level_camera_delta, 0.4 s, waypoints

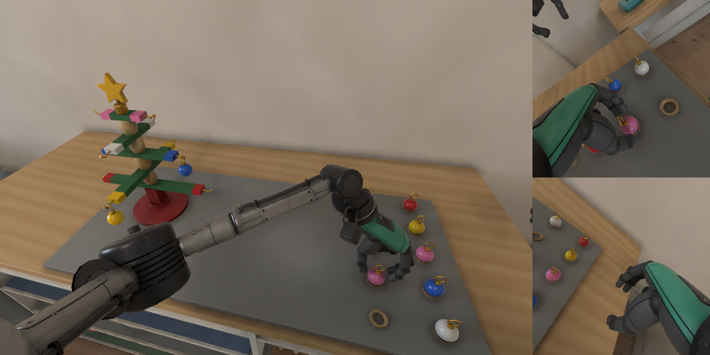R 459 338 260, 0 100 0, 25 0 97, 48, tips 15 15 124, 24 78 126, 6 78 125, -10 40 66, -22 39 59. L 212 472 282, -3 99 -10, -97 0 23, 39, tips 15 -20 125, 24 -74 125, 7 -74 126, -10 -40 66, -21 -39 59. Base. Head 14 30. Camera 523, -2 62 78, 100 4 0

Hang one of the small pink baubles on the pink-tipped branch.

R500500500500500500501t500500500i500500500r500500500l500500500 L501516501500500500475t500491500i500509500m500510500r500500499l500500500 B500500500 E499500
